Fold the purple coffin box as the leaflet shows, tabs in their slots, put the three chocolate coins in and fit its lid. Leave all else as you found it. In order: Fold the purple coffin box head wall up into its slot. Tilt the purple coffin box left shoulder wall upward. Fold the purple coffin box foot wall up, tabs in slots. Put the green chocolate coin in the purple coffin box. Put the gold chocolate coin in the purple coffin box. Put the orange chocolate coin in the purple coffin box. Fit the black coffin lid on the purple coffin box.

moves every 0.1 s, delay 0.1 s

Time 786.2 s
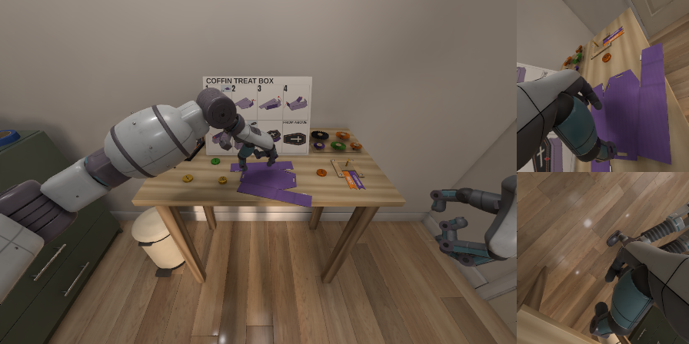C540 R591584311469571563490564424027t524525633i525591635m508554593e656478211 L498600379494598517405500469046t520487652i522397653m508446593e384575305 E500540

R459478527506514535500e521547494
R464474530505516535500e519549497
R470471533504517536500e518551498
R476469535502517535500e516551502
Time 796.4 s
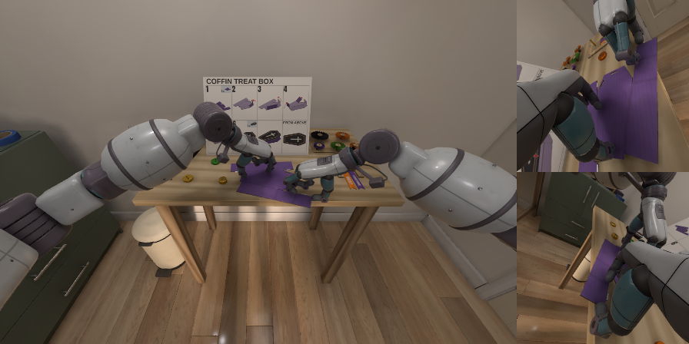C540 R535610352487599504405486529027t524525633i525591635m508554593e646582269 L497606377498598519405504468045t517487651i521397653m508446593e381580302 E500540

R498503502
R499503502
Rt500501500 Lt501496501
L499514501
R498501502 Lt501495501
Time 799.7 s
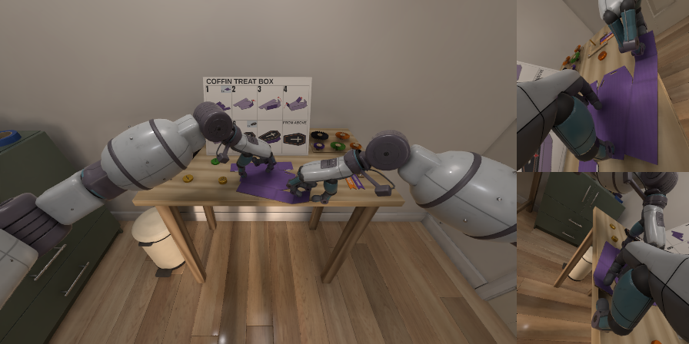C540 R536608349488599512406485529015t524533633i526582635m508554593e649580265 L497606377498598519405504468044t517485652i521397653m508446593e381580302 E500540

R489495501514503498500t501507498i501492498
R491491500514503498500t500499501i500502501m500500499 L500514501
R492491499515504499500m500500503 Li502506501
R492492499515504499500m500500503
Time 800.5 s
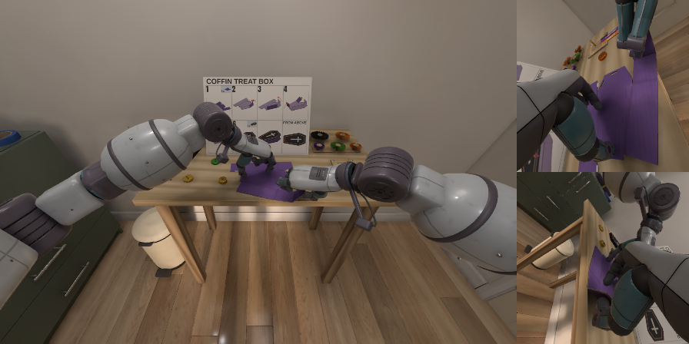C540 R528602350496586550407478531013t524534633i526582635m508554593e650583261 L497606377498598519405504468044t517486652i521397653m508446593e381580302 E500540

R497500501 L499514501
R499501501 Lt501495500
hold
Li502504500
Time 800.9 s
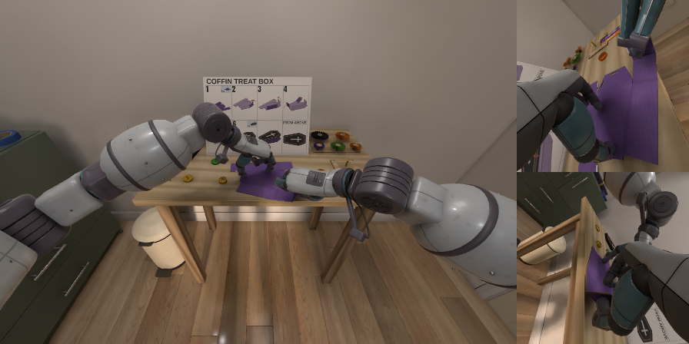C540 R527601350497582557408476530013t524534633i526582635m508554593e649586259 L497606377499598519405505468044t517486651i521397653m508446593e381580301 E500540

Lt501494500
Rt500501500 Li503504500
R500503503
hold
R500503503
Re501497501 Lt501494501
hold
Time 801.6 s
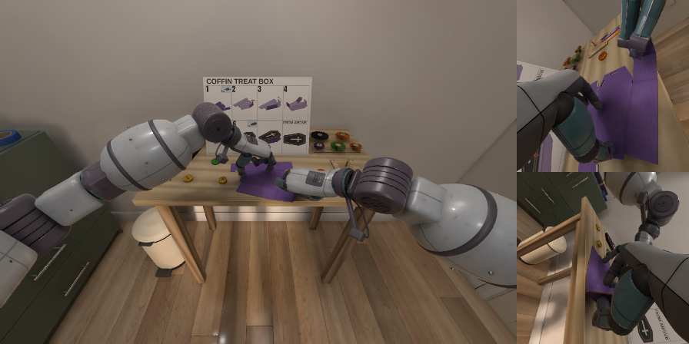C540 R527601350497582557408476530013t524534634i526582635m508554593e649586259 L497606377498598519405505468044t517486651i522397653m508446593e381580301 E500540

L500514501t502494501
Ri500497501 Li502505500
R500502503t500500499i500496501
Ri500495500
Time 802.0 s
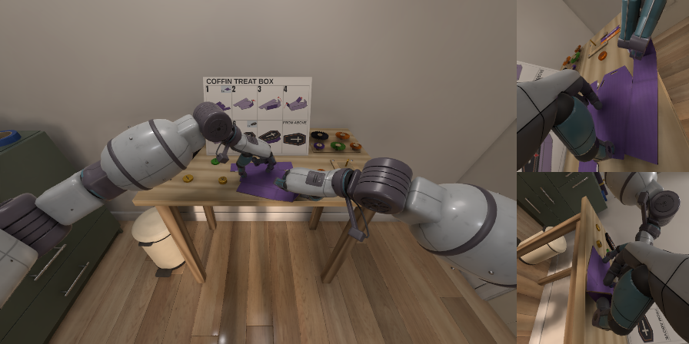C540 R527601350497582557408476530013t524534634i526582635m508554593e650586259 L497606377498598519405504468044t517485652i522397653m508446593e381580302 E500540

Ri500494500 Li502505501
R500502502i501494499
Rt500500501i501495500
Ri501495500
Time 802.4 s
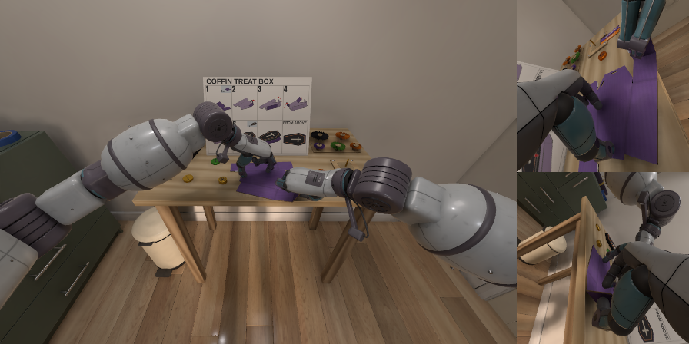C540 R527602350497582557408476530010t524534633i527575636m508554593e650586260 L497606377498598519405504468044t517485652i522397653m508446593e381580302 E500540

Ri500495500 Lt501495500
R500502502i500495500
Ri500495500 Li501505500
Rt500503499i500499499m500500499
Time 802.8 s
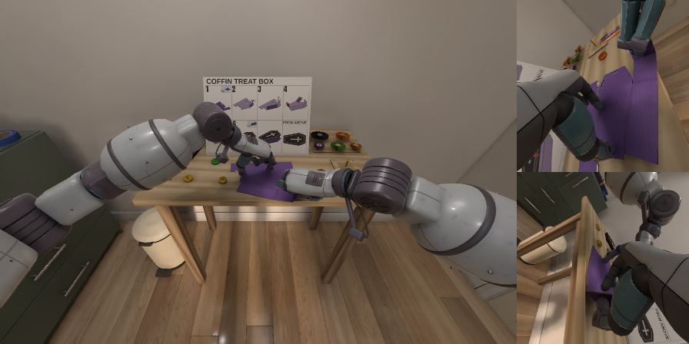C540 R527602350497582557408476530007t524534634i527569636m508554593e650586259 L497606377498598519405504468044t517485652i522397653m508446593e381580302 E500540

Rt500505498i500498498m500500497
Rt501508497i501497497m500499496
Rm500500496
Rt501507498i501495498m500500496
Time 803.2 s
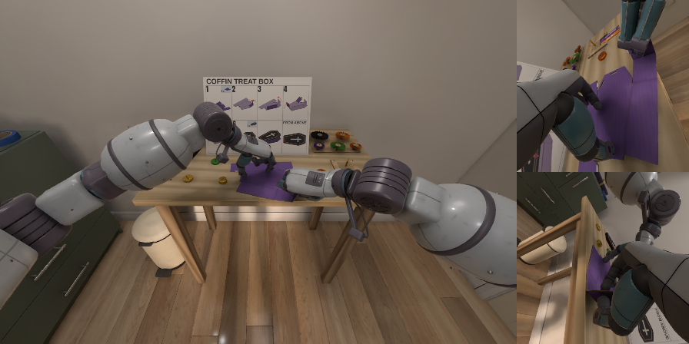C540 R527602350497582557408476530002t524538632i528566634m509554591e649586259 L497606377498598519405504468044t517486652i521397653m508446593e381580302 E500540

R500502502t500506499i500496499m500500496
Ri500496499m500500496 Li502505500
Rt500506499i500497500m500500496
Rt501507499i501495499m500500496
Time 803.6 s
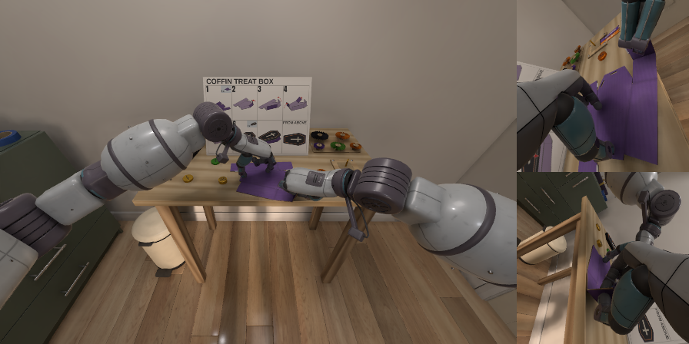C540 R527602350497582557408476530000t524542632i529562633m509554586e650586259 L497606377498598519405504468044t517486652i521397653m508446593e381580302 E500540

R499502503500500499500t501507498m500500496
R498503503498499496500t501505499m500500496
R496504503496499492500t500503499i500498499m500501497
R495504504495499488500i500497499m500501499
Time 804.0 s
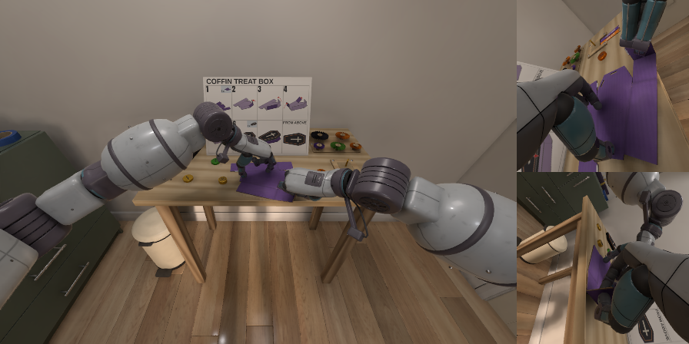C540 R527602350499582557407478530000t524543633i529561634m509554581e649586261 L497606377498598519405504468044t517486652i521397653m508446593e381580302 E500540

R494504504494499487500t500504498i500497498 Lt501495499
R494504504494500487500t501505498i501496498 Li503505501
R494504504494500487500t501506498m500501500
R494504505493500486500i501495497m500501499
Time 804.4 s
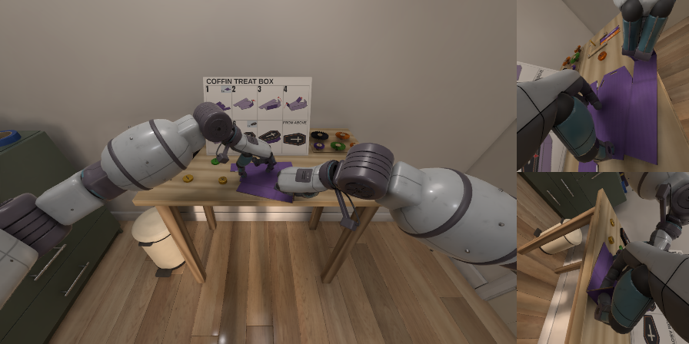C540 R525603351512585551405496530000t524543633i528561634m509555580e643585272 L497606377498598519405504468044t517486651i521397653m508446593e381580302 E500540

R494503506492500487500t501507498i501494497
R497498508490499492500t501507497
R501492511489498498500
R504488516488497501500
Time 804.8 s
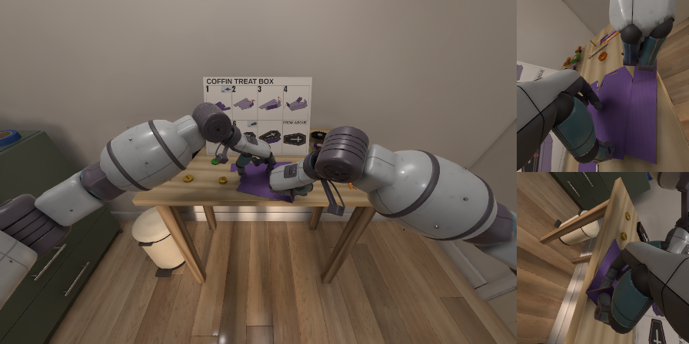C540 R524604352526587542405514529000t524543633i529561634m509556579e635583284 L497606377499598519405505468044t517486651i522397653m508446593e381580301 E500540

R505488520488497503500 Lt501494501
R505490524488496504500
R506494526489496505500
R506499527489497506500
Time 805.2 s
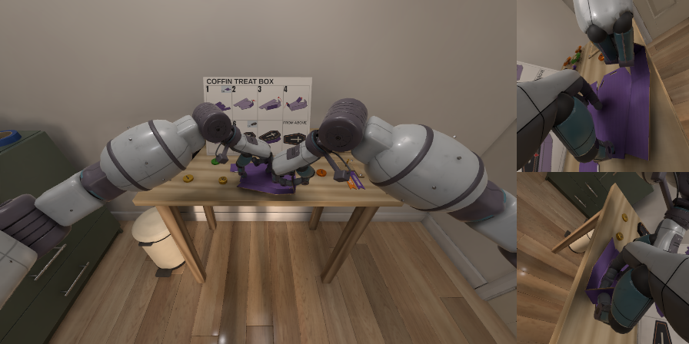C540 R525598358521593529404515522000t525543633i529561634m509556579e632580289 L497606377499598519405505468043t517485652i522397653m508446593e381580302 E500540

R506503527489497507500
R506508526489497508500
R506512524489498507500 Li502503500
R505515521490499507500
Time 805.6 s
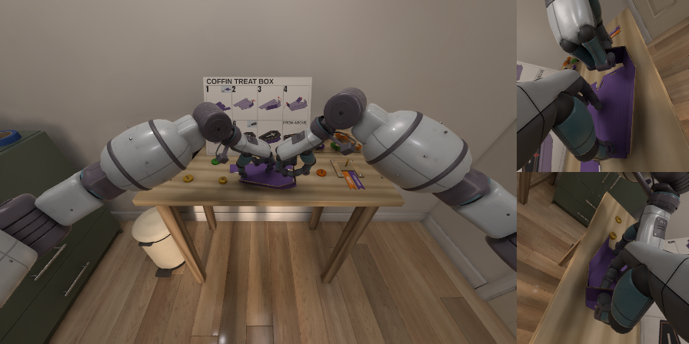C540 R527598366511598515402509515000t524543633i529561634m509556579e629580292 L497606377498598519405504468043t517485652i522398653m508446593e381580302 E500540

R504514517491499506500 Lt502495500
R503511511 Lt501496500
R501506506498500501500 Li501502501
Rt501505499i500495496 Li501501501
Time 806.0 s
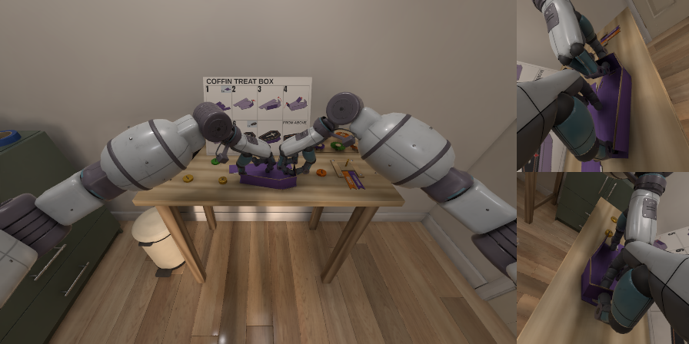C540 R529603372503600503401502513000t524543632i529561635m509556579e625583294 L497606377498598519405504468043t517485652i522399653m508446593e381580302 E500540

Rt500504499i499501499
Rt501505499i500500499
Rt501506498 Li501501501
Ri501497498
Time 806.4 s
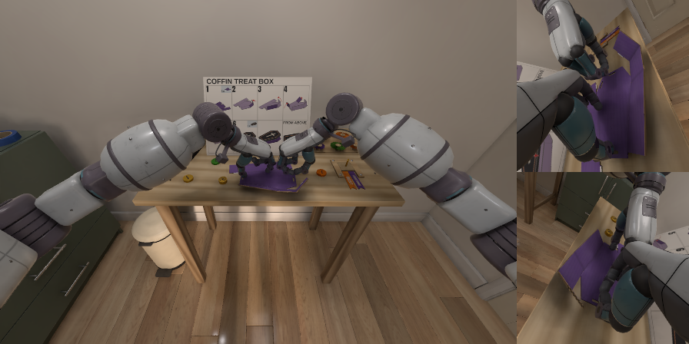C540 R529603372503600503401502513000t524546632i528562634m509556579e625583294 L497606377498598519405505469043t517485652i522398653m508446593e381580302 E500540

R500495502t501502499i500500499m500499502 Li501500500
R500486502t500494502i498511501m500499507
R501474500501501501500t500488502i498518501m500497510e505486503 Lt501497500i501499500
R502466497503503502500t500488500i498515501m500500508
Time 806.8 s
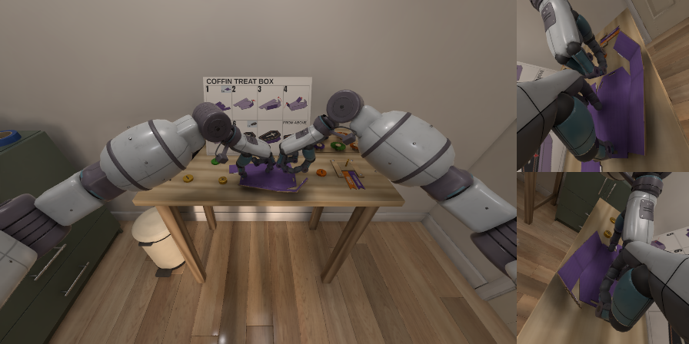C540 R528599372503600503401502513000t524544633i528567634m509555583e625580295 L497606377498598519405504469043t517485652i521398653m508446593e381580302 E500540

R505471491506507504500t500490500i498514501m500500507 L500514502499501501500
R507486485508510507500m500501505
R508498482509512509500 Li501499501
R508501481510513510500
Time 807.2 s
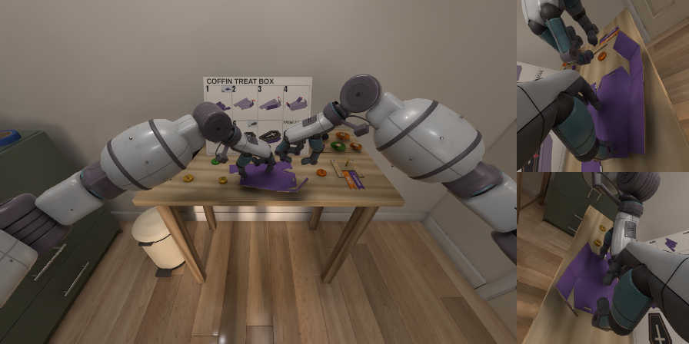C540 R530589368498599511402496522015t524533633i526583635m509554591e632578290 L497606377498598519405504469043t517485652i521398653m508446593e381580302 E500540

R507502481511513509500
R507502481511513509500 Lt501497500i501498500
R507502481511513509500
R507502481511513509500 Lt501498500i501497500
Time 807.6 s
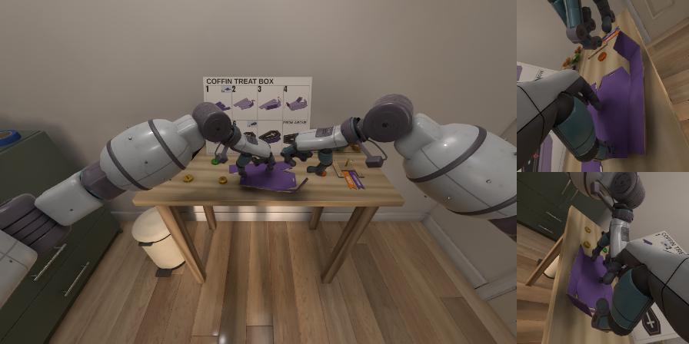C540 R532588361489596527410479538017t524532633i526585635m509555593e644582273 L497606377499598519405505469043t517485652i521398653m508446593e381580302 E500540

R507502481511512509500
R506503482510511509500
R504509487507508506500
R502517494504505503500e506505480
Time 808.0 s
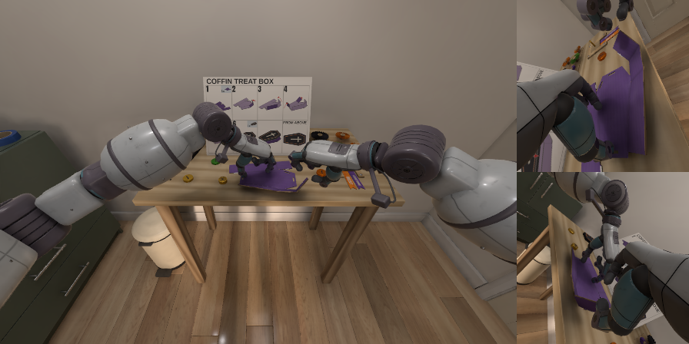C540 R535588353484588544421462548017t524532633i526585635m509555593e653583255 L497606377498598519405504469043t517485651i521398653m508446593e381580302 E500540

R501517500 Li501497501
hold
L500515502
Li501496501
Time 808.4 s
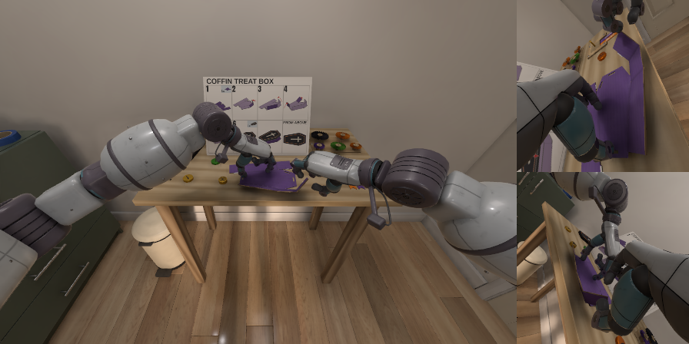C540 R535592351484586548424458550017t524532633i526585635m509555593e654585250 L497606377498598519405504469043t517485651i521398653m508446593e381580302 E500540

Lt501499500
hold
R500502503
hold
R501503503
R501502503 Lt501499501i501495501
Li501495500
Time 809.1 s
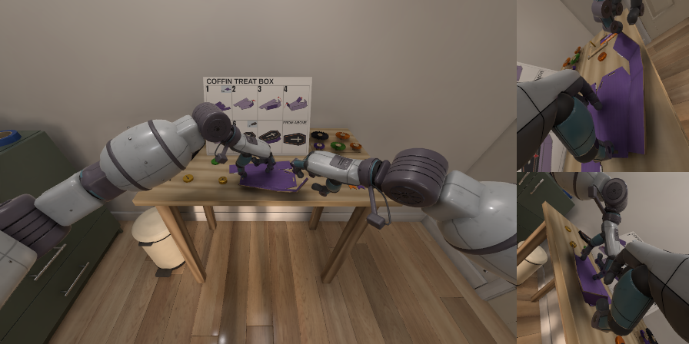C540 R535593351484586548424458550017t524532633i526585635m509555593e654585250 L497606377499598519405505469043t517485651i521398653m508446593e381580301 E500540

hold
R500504503
R499508506500500501500 Li501495500
R498513508501500501500
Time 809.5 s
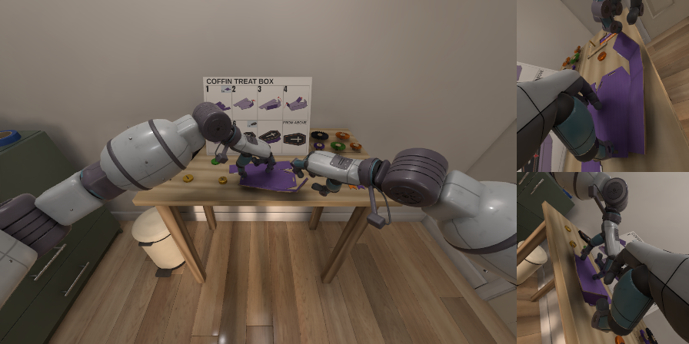C540 R535593351484586548424458550017t524532633i526585635m509555593e654585250 L497606377498598519405504469043t517484652i521397653m508446593e381580302 E500540

R497515509 Lt501500500
R497515510 Li501495501
R497514510
R498513509
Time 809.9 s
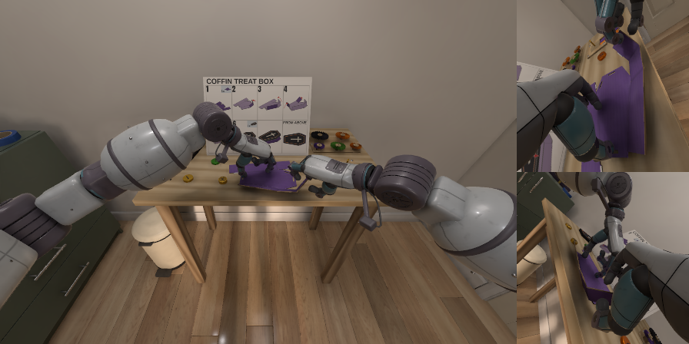C540 R534597354483585549424457549017t524532633i526585635m509555593e653588250 L497606377498598519405504469043t517485652i521397653m508446593e381580302 E500540

R499509506 Lt501501501i501494501
hold
hold
Rt500501500i500499500
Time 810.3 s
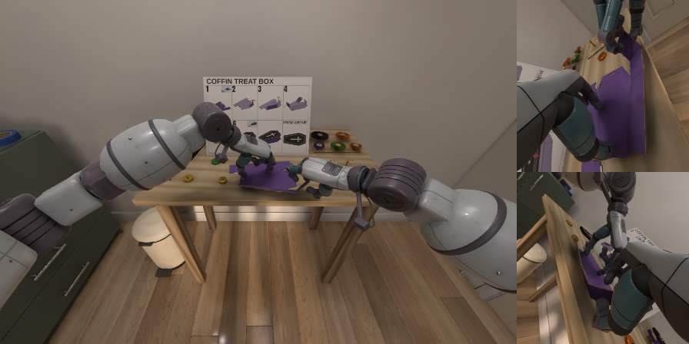C540 R533601356483585549424457549017t524532633i526585635m509555593e651590251 L497606377498598519405504469043t517484652i522398653m508446593e381580302 E500540

R500503503t500504500i500495500
Rt500505500
Ri501495500 Lt500502500i500493500
Ri501495500 L501515502
Ri501495500
